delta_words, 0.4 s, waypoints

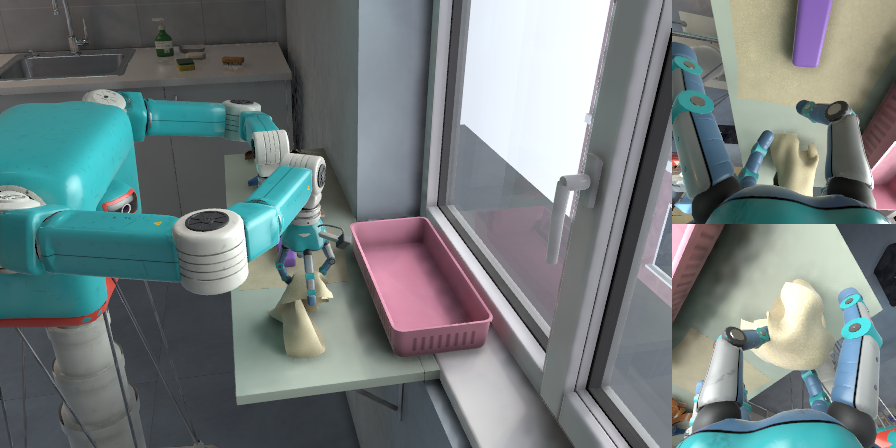R -62 634 980, 0 100 -1, -99 0 -17, 38, tips 0 -24 123, 75 0 122, 0 28 124, -85 0 117. L -138 660 1178, -1 100 -1, 51 1 86, 40, tips 0 27 123, 96 0 109, 0 -27 123, -96 0 108. Base. Camera 768, 0 47 88, 100 1 0

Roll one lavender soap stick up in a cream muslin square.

R left 29 down 33 tipaway 0 close 15t500519491i500500501m500471486r500500500 L up 1t500500500i500500500m500500500r501500500 B500500500
